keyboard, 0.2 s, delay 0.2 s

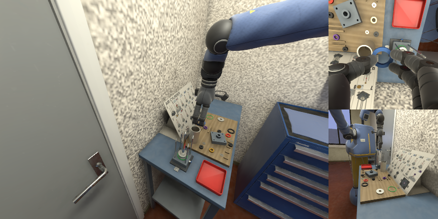R 179 365 458, 0 100 0, -52 0 -85, 24, tips 0 -24 176, 15 23 178, -15 23 178. Base. Camera 619, 0 56 83, 100 0 0

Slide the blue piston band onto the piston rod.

> a27 r2 s18 x15
